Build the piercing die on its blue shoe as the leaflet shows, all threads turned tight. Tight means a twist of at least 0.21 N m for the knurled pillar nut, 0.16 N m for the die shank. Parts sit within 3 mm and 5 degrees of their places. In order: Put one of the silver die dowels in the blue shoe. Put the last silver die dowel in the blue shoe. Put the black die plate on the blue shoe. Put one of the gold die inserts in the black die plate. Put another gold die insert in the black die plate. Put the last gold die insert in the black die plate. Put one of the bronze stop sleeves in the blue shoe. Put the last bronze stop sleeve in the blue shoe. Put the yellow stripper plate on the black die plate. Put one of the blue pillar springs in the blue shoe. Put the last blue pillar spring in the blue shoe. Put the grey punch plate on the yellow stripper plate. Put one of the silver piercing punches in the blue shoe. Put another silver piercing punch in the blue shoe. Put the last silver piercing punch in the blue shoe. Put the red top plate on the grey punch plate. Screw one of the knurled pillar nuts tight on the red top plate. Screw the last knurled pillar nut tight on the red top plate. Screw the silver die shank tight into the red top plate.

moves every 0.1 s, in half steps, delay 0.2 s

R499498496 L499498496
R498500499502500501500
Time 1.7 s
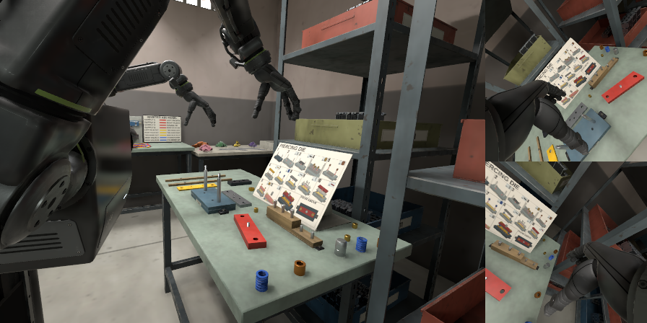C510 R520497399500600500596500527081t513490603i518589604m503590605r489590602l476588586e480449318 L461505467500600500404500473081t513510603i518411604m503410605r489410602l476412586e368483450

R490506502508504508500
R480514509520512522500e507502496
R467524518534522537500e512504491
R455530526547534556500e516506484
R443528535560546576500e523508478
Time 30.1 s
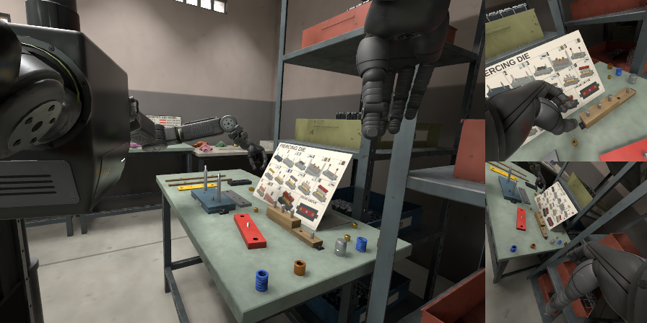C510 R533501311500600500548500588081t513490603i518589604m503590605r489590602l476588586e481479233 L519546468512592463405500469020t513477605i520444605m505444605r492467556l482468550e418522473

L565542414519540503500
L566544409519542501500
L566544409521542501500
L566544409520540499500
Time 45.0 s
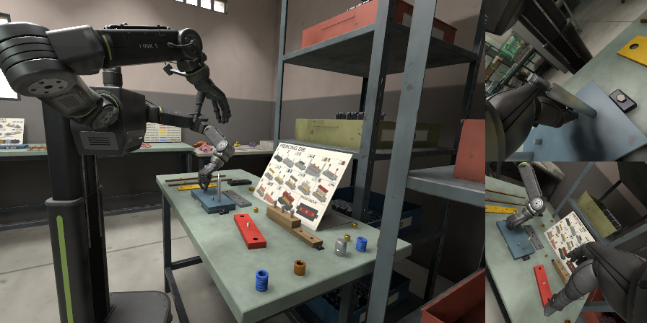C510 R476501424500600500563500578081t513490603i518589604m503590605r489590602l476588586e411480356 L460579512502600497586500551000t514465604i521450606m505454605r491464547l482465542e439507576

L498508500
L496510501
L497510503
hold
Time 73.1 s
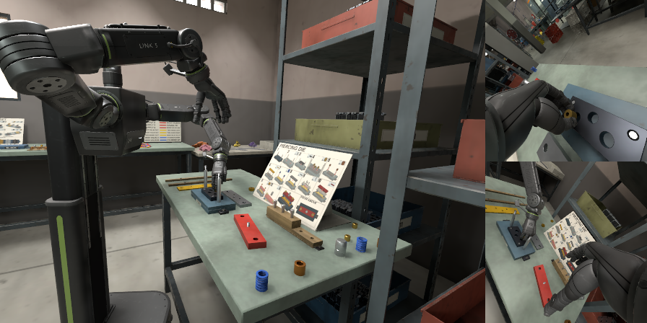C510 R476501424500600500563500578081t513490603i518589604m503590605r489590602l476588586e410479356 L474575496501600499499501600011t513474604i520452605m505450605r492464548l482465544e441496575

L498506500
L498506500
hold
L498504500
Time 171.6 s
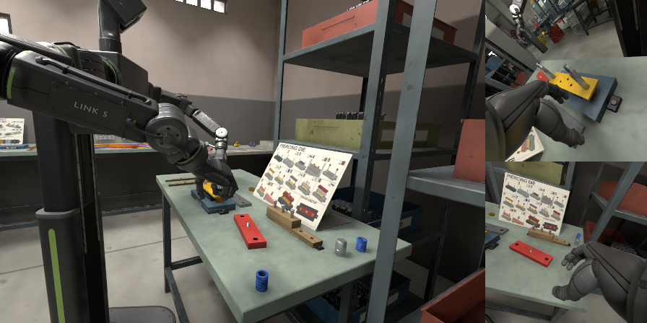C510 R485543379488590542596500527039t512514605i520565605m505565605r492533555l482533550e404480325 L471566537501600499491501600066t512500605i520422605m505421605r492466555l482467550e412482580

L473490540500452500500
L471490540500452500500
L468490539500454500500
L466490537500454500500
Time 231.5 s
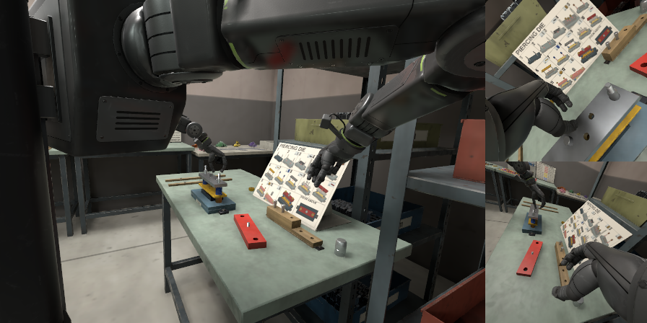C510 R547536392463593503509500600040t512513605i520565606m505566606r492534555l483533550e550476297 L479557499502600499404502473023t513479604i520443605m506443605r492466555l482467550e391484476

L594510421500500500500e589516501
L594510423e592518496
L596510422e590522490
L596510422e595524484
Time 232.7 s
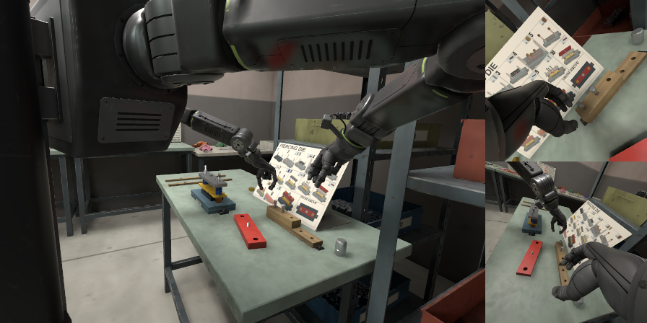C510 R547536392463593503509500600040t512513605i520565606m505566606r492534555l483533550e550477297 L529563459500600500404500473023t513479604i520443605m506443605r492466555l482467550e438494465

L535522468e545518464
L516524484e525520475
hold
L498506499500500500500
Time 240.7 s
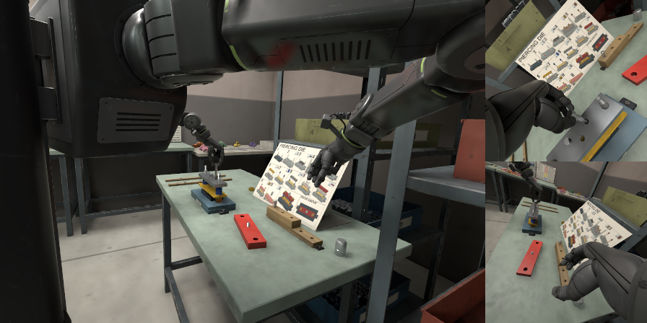C510 R547536392463593503509500600040t512513605i520565606m505566606r492534555l483533550e550477297 L474548496500600500404500473007t513472604i520451606m506454605r492465550l482466545e382481474

L498504499
L498506499
L498506499498500500500
L498508499
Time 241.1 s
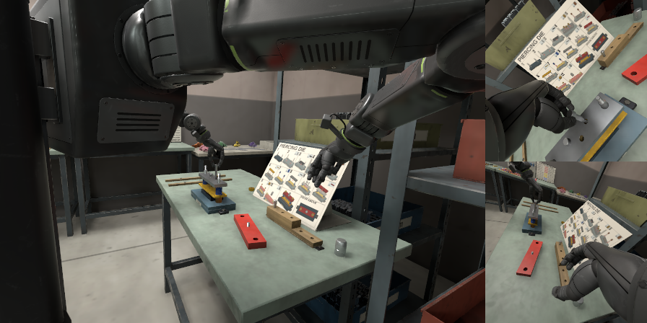C510 R547536392463593503509500600040t512513605i520565606m505566606r492534555l483533550e550477297 L474549496500600500404500473007t513472604i520451606m506454605r492465550l482466545e382482474

L498510500
L498512500498500500500
L498512500
L498512499
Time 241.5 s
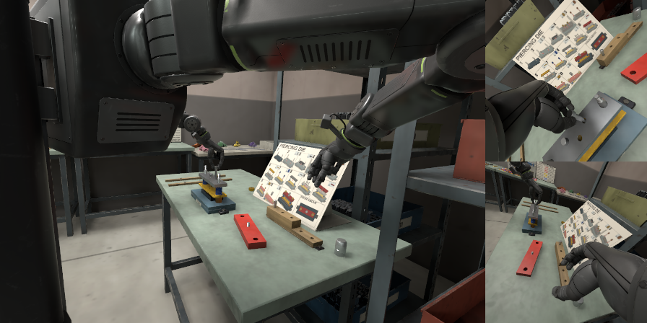C510 R547536392463593503509500600040t512513605i520565606m505566606r492534555l483533550e550477297 L474551496500600499404500473007t513472604i520451606m506454605r492465550l482466545e382482474

L500512498
L500512498e509500502
L500512498
L498512499
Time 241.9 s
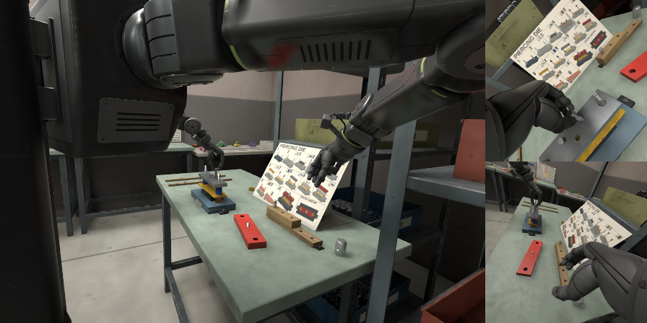C510 R547536392463593503509500600040t512513605i520565606m505566606r492534555l483533550e550477297 L474553496500600498404499473007t513472604i520451606m506454605r492465550l482466545e383483474

L498512499
L498512499
L498512499
L498512499
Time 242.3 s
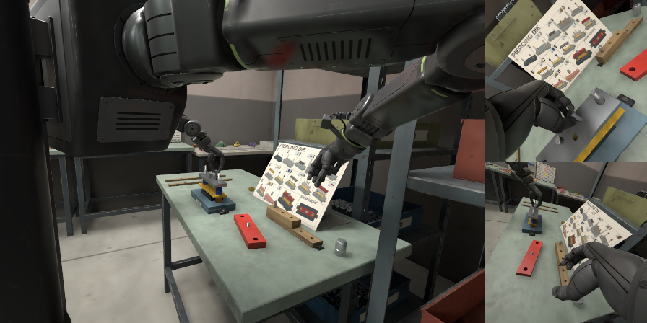C510 R547536392463593503509500600040t512513605i520565606m505566606r492534555l483533550e550477297 L474556496500600498404499473007t513472604i520451606m506454605r492465550l482466545e384484474

L498512499
L500512498
L500512498
L498512499
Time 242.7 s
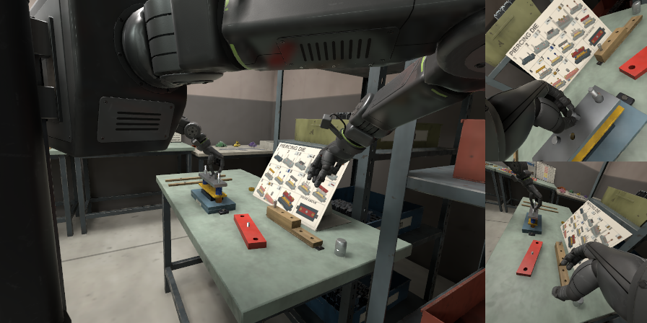C510 R547536392463593503509500600040t512513605i520565606m505566606r492534555l483533550e550477297 L474558496500600498404499474007t513472604i520451606m506454605r492465550l482466545e384485474

L498512499t501494499
L498512499
L498510499
hold
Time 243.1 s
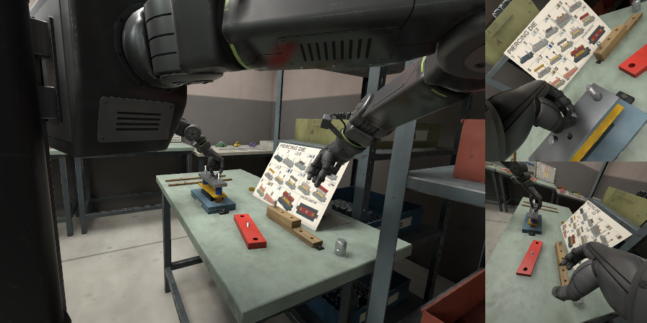C510 R547536392463593503509500600040t512513605i520565606m505566606r492534555l483533550e550477297 L474560496500600498404499473007t513472604i520451606m506454605r492465550l482466545e385486474

L500502498
hold
hold
hold
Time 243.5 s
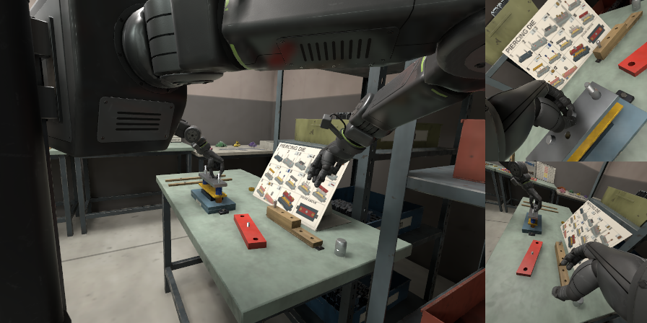C510 R547536392463593503509500600040t512513605i520565606m505566606r492534555l483533550e550477297 L474561496500600498404499473007t513472605i520451606m506454605r492465550l482466545e385486474

Lt501497499i499502499m500501500
Lt500499500i500501500m500501500
Lt500501500i500499500m500499500
Lt500502500i500498500m500498500
Lt500502500i500498500m500497500
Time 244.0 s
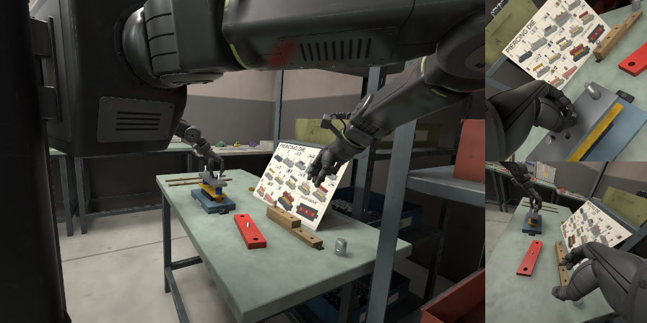C510 R547536392463593503509500600040t512513605i520565606m505566606r492534555l483533550e550477297 L474561496500600498404499473009t513473605i520450606m506454606r492465550l482466545e385486474

Lt500503500i500497500m500497500
Lt500506500i500493500m500491500r500500502l500500501
Lt500504500i500494500r500502503l501501502
Ll500501503
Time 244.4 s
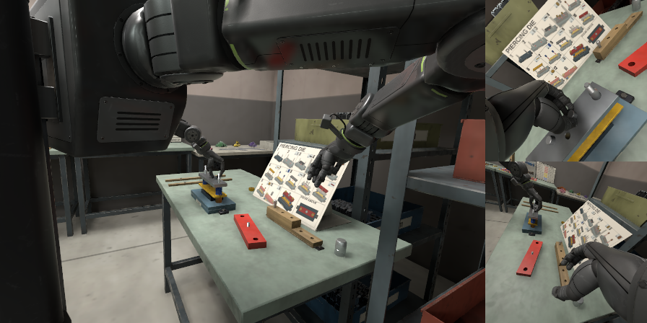C510 R547536392463593503509500600040t512513605i520565606m505566606r492534555l483533550e550477297 L474561496500600498404499473016t513476605i520447606m506449606r492465550l482466545e385486474

Lr500502503l500501503
Lr500500502l500501502
Lr500500502l501500502
hold
Lr500500501
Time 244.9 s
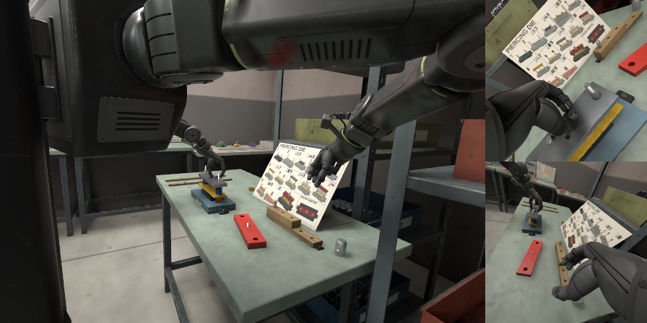C510 R547536392463593503509500600040t512513605i520565606m505566606r492534555l483533550e550477297 L474561496500600498404499473024t513479605i520442606m506443606r492467555l482467550e385486474

Lr500500501
hold
L500490498
L501470496
L516456488
L545452472
L574460457e556488511
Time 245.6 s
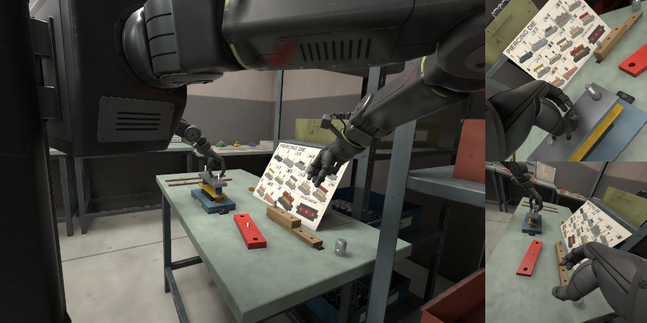C510 R547536392463593503509500600040t512513605i520565606m505566606r492534555l483533550e550477297 L474559496500600498404499473024t513479605i520442606m506443606r492467555l482467550e385485474

L596466445e577490512
L603476441e589496509
L606484438e594504503
L606494438e598506498
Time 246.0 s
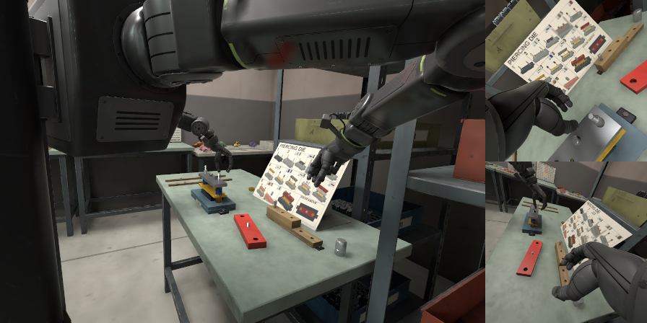C510 R547536392463593503509500600040t512513605i520565606m505566606r492534555l483533550e550477297 L487552489500600498404499473024t513479605i520442606m506443606r492467555l482467550e396483476

L604504439501500498500
L602516439
L602528439
L601538442
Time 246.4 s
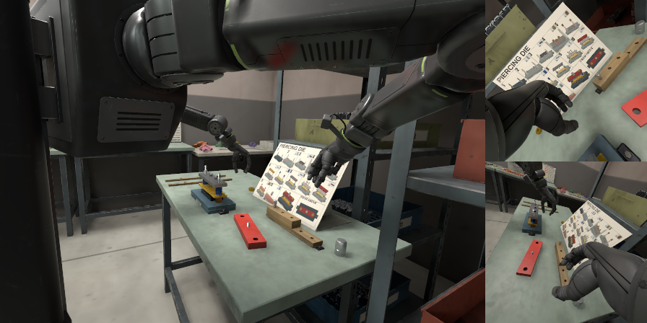C510 R547536392463593503509500600040t512513605i520565606m505566606r492534555l483533550e550477297 L505551478500600499404499473024t513479605i520442606m506443606r492467555l482467550e413485475

L599544442e605538459
L592546446e602534454
L581544453
L563542464503500497500
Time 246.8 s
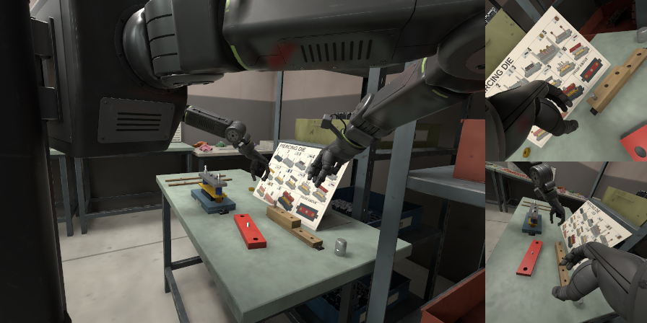C510 R547536392463593503509500600040t512513605i520565606m505566606r492534555l483533550e550477297 L523558468500600499404499473024t513479605i520442606m506443606r492467555l482467550e431491469

L538540478
L517534487
L503520495
L498508499500500500500
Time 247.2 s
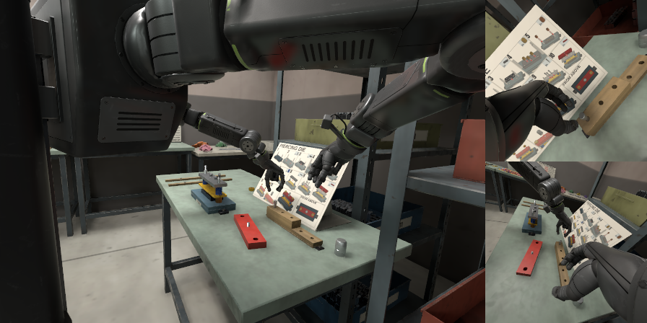C510 R547536392463593503509500600040t512513605i520565606m505566606r492534555l483533550e550477297 L534565462500600500404500473024t513479605i520442606m506443606r492467555l482467550e440496463

hold
hold
hold
hold
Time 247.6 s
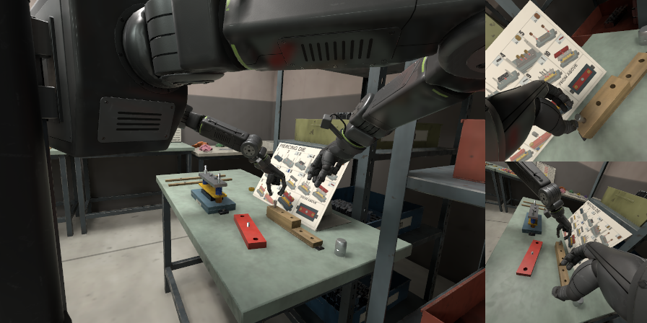C510 R547536392463593503509500600040t512513605i520565606m505566606r492534555l483533550e550477297 L534567462500600500404500473024t513479605i520442606m506443606r492467555l482467550e441497462

hold
L496498501
hold
L496498501
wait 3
L496510499
L496520499
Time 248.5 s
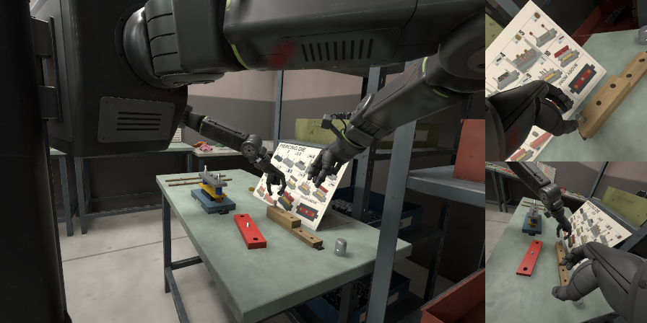C510 R547536392463593503509500600040t512513605i520565606m505566606r492534555l483533550e550477297 L534567462500600500404500473024t513479605i520442606m506443606r492467555l482467550e440497462

L498530499
L498532499
L497530497
L496522499
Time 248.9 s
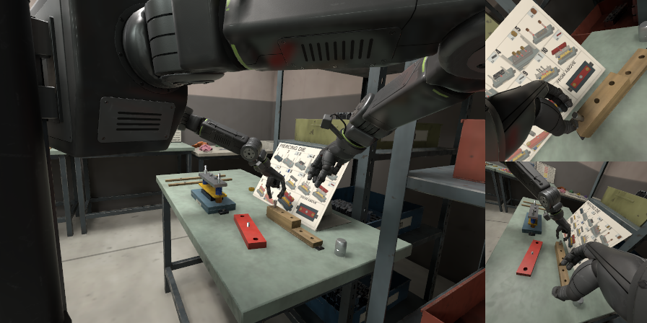C510 R547536392463593503509500600040t512513605i520565606m505566606r492534555l483533550e550477297 L534572462500600500404500473024t513479605i520442606m506443606r492467555l482467550e441499461

L496512499
hold
hold
L498500499
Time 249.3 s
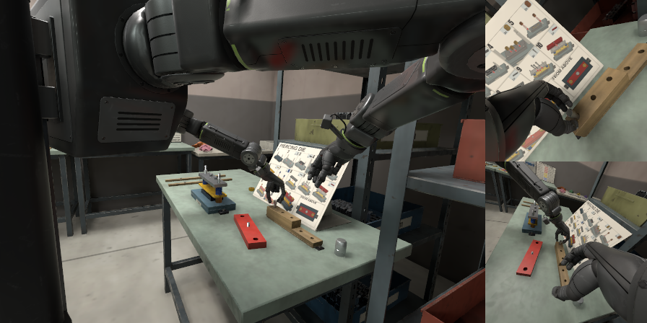C510 R547536392463593503509500600040t512513605i520565606m505566606r492534555l483533550e550477297 L534575462500600500404500473024t513479605i520442606m506443606r492467555l482467550e441501460

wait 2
Lt500494500i500507500m500506500
hold
Lt500494500i499507500m500506500
Lt500494499i499507499m500507499
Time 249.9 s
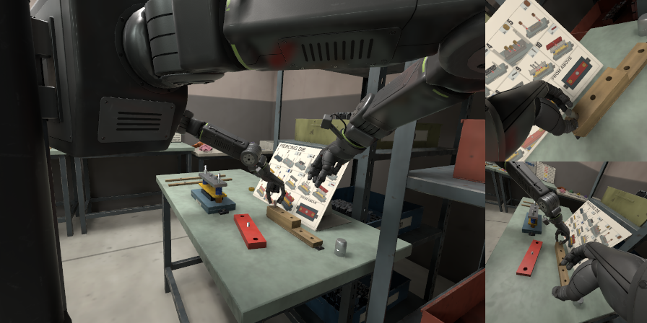C510 R547536392463593503509500600040t512513605i520565606m505566606r492534555l483533550e550477297 L534575462500600500404500473016t513475605i521447606m506447606r492467555l482467550e442502460

Lt500495499i500507499m500506499
Lt500499500
Lt500495499i499502499m499502499
Lt501491497i499502499m499503498r500500498l500500498
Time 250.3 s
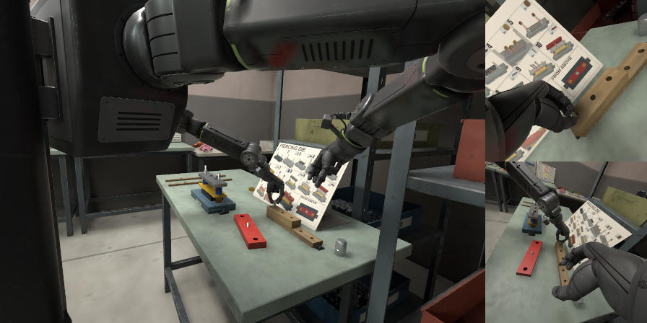C510 R547536392463593503509500600040t512513605i520565606m505566606r492534555l483533550e550477297 L534575462500600500404500473008t513473605i521453606m506452606r492467555l482467550e442502460

L496490499t501490497
L496474499t501490497i499504499m500504498r500500497
L498450499t500492498i499506498m500505498l500500498e495470514
L498424499r500500498e495454520
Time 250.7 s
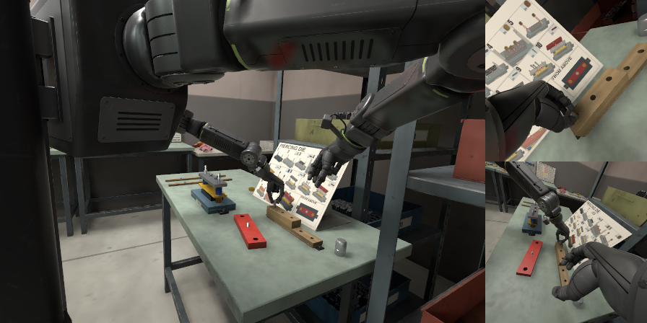C510 R547536392463593503509500600040t512513605i520565606m505566606r492534555l483533550e550477297 L534574462500600500404500473007t513471604i520451606m505451605r492467553l482467548e441501460

L494402501r500500498l500500498e488442526
L487386505e481434530
L465394517i499504499r500500498l500500498
L434420533500500500500
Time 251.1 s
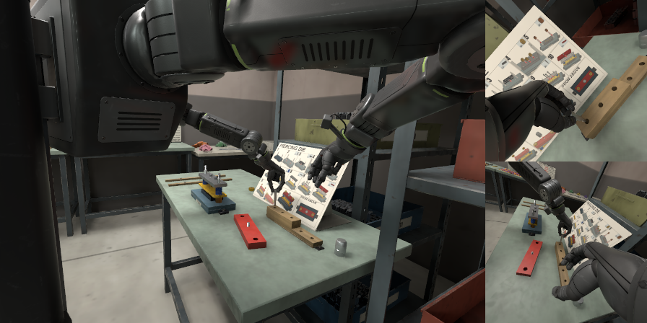C510 R547536392463593503509500600040t512513605i520565606m505566606r492534555l483533550e550477297 L534559462500600500404500473007t513472605i521453605m505452605r492467551l482467546e439492465

L405450550
L389470559
L384480562i498505498r500499499l500499499e393476535
L382484563
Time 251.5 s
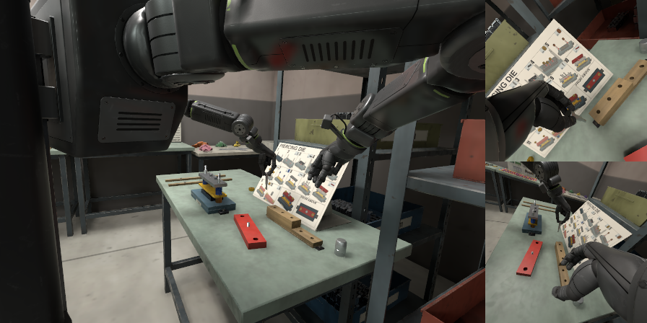C510 R547536392463593503509500600040t512513605i520565606m505566606r492534555l483533550e550477297 L521548470501600500404501473007t513472605i521452606m505452605r492467550l482467545e425485472

L382486563
L382486563
L382486564t501491498m500504499r499499499
L382486564
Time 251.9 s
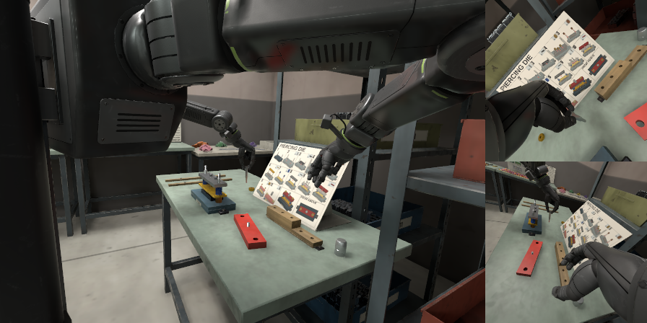C510 R547536392463593503509500600040t512513605i520565606m505566606r492534555l483533550e549477296 L501546481501600500404501473007t513472605i520452606m505452605r492466549l482466544e405482476

L382486564e401486492
L382484563e404482487
L389486559
L402490551
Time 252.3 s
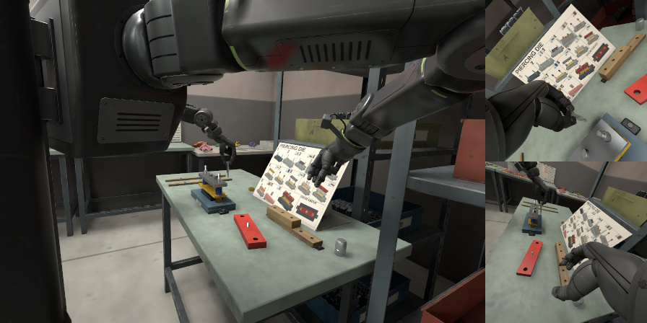C510 R547536392463593503509500600040t512513605i520565606m505566606r492534555l483533550e550477297 L482543492501600500404501473007t513472605i520452606m506452606r491465548l482466544e387479475

L425500539
L451516525
L474522513
L489516505
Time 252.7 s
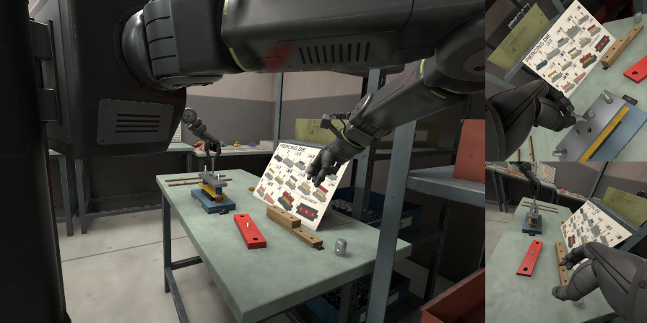C510 R547536392463593503509500600040t512513605i520565606m505566606r492534555l483533550e550477297 L468543500501600500404501473007t513472605i520452606m506452606r491465548l482466544e376479473

hold
hold
hold
hold
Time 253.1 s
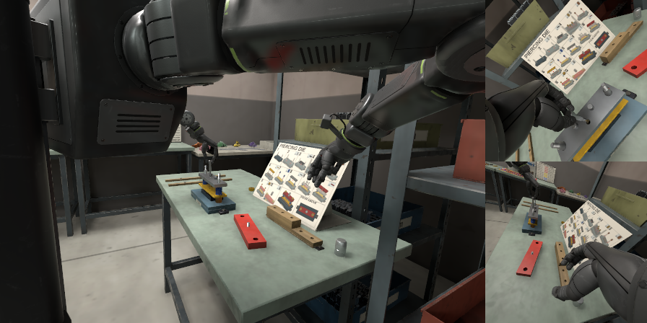C510 R547536392463593503509500600040t512513605i520565606m505566606r492534555l483533550e550477297 L466545500500600500404500473007t513472605i520452606m506452606r491465548l482466544e376480472

hold
L501498498
hold
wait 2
L499500496
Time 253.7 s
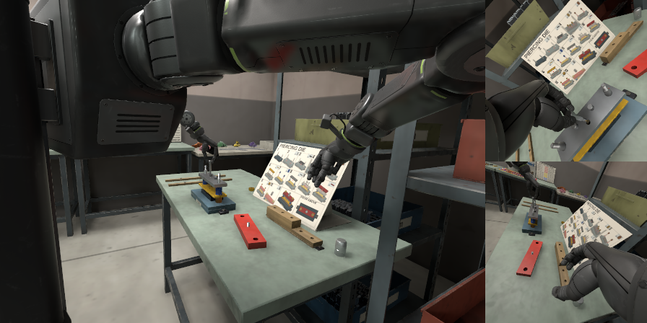C510 R547536392463593503509500600040t512513605i520565606m505566606r492534555l483533550e550477297 L467545500500600500404500473007t513472605i520452606m506452606r491465548l482466544e376480472

L497504497
L497508497
L496510499
L496510499
L496508499
L498506499
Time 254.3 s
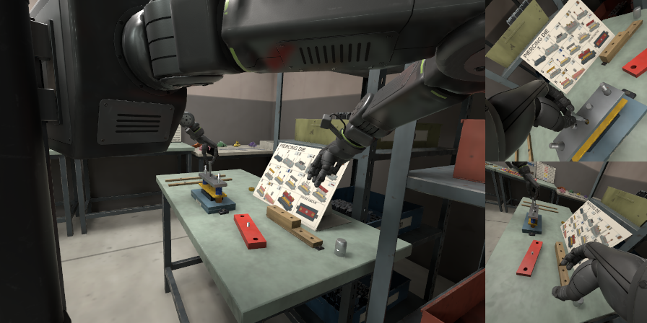C510 R547536392463593503509500600040t512513605i520565606m505566606r492534555l483533550e550477297 L467547500500600500404500473007t513472605i520452606m506452606r491465548l482466544e376481472

L498504499
L500504498
L500504498
L500504498
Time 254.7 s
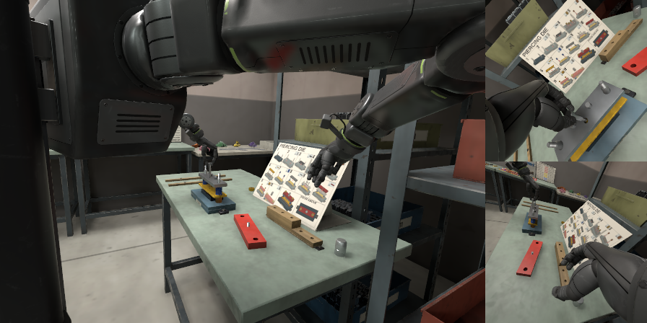C510 R547536392463593503509500600040t512513605i520565606m505566606r492534555l483533550e550477297 L466548500500600500404500473007t513472605i520452606m506452606r491465548l482466544e376481472

hold
L500504498502500501500
L500506498
L501508498501500504500t502491497i499504499r500499500
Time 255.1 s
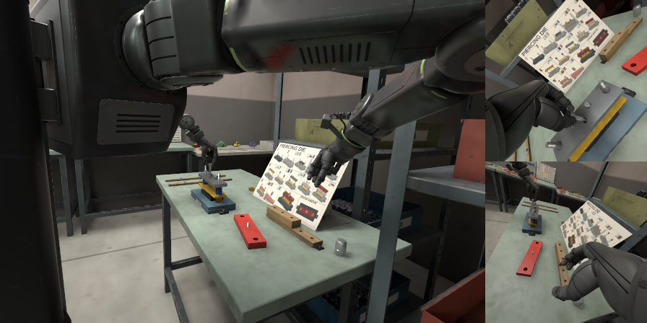C510 R547536392463593503509500600040t512513605i520565606m505566606r492534555l483533550e550477297 L466549500500600500404500473007t513472605i520452606m506452606r491465548l482466544e376481473

L501510498501500504500
L501510498501500506500
L501512498501500506500
L501512498
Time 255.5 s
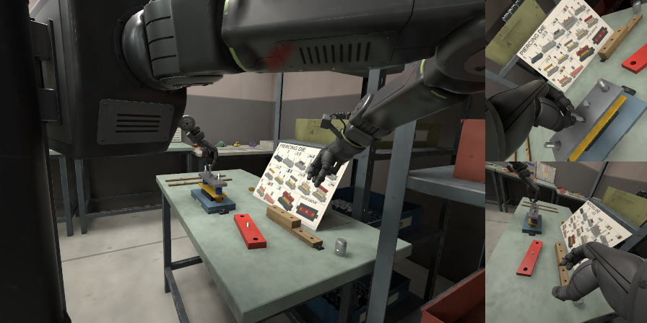C510 R547536392463593503509500600040t512513605i520565606m505566606r492534555l483533550e550477297 L467551500498600501404498473007t514471605i520451606m506452606r491464548l482466544e378482473

L501512498
L500512498500500502500
L498512499
L498512499
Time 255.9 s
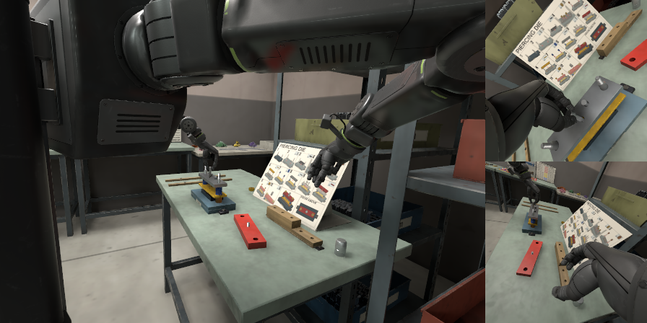C510 R547536392463593503509500600040t512513605i520565606m505566606r492534555l483533550e550477297 L467553500496600501404496473007t514471605i520451606m506452606r491464548l482466544e379483473

L498512499
L500512498t499491497i499506498
L500512498
L500512498
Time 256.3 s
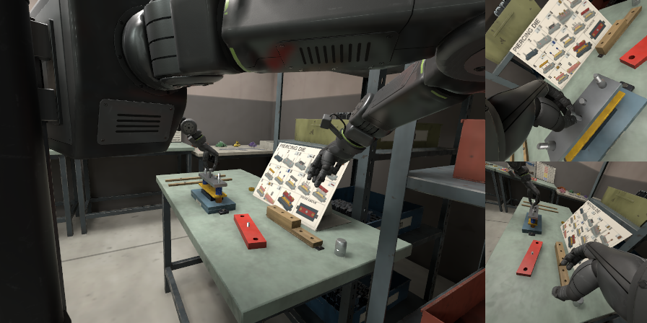C510 R547536392463593503509500600040t512513605i520565606m505566606r492534555l483533550e550477296 L467555500495600501404496473007t514471605i520451606m506452606r491464548l482466544e380483474

L498512499
L498512499
L498514499
L498514499e509500502
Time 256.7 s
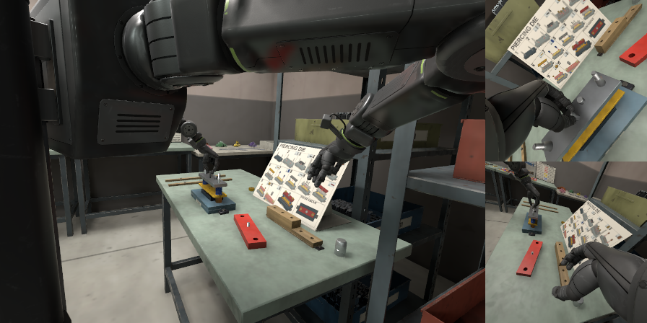C510 R547536392463593503509500600040t512513605i520565606m505566606r492534555l483533550e550477296 L467558500495600501404496473007t513471605i520452606m506452606r491464548l482466544e381484474

L500512498
L500510498
L497512497
L498508499
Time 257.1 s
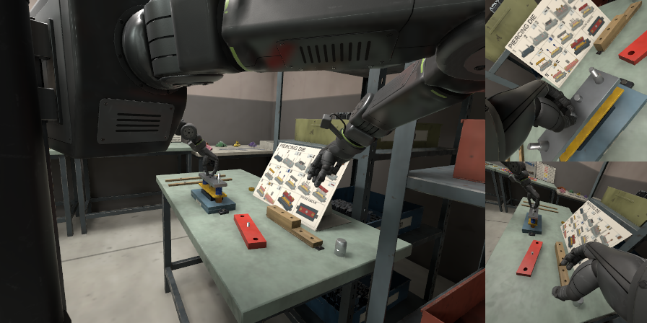C510 R547536392463593503509500600040t512513605i520565606m505566606r492534555l483533550e550477297 L467560500495600501404496473007t513471605i520452606m506451606r491464548l482466544e382485474

hold
L498498499
hold
Lt502492497m500505497
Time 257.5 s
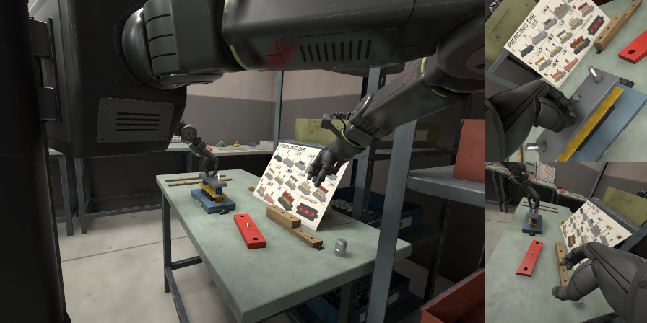C510 R547536392463593503509500600040t512513605i520565606m505566606r492534555l483533550e550477297 L467561500495600501404496473007t512471604i520452606m506452606r491464548l482466544e382485474

hold
hold
hold
hold
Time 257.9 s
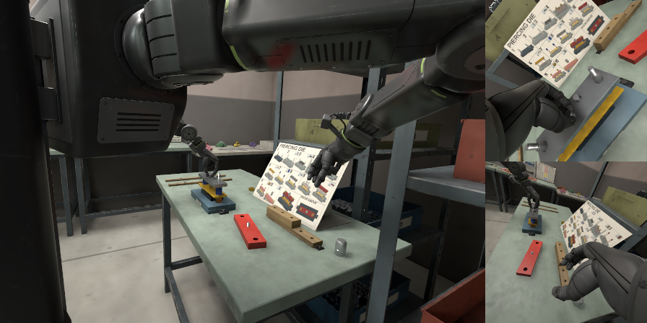C510 R547536392463593503509500600040t512513605i520565606m505566606r492534555l483533550e550477297 L467561500495600501404496473007t513472604i520452606m506452605r491464548l482466544e382485474

L498494499
hold
L498494499
hold
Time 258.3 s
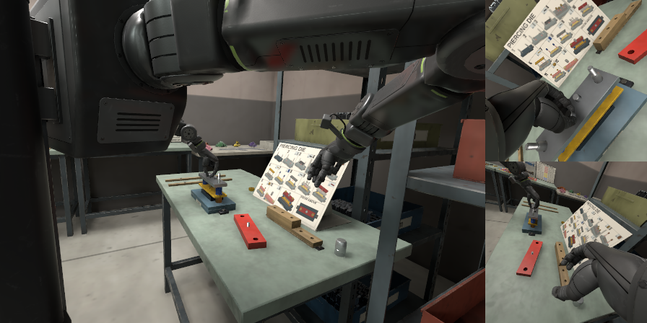C510 R547536392463593503509500600040t512513605i520565606m505566606r492534555l483533550e550477297 L467561500495600501404496473007t513472604i520452606m506452605r491464548l482466544e381485474

hold
L498500499
L498502499
L498504499t500491498m499504499
L498504499
L498504499
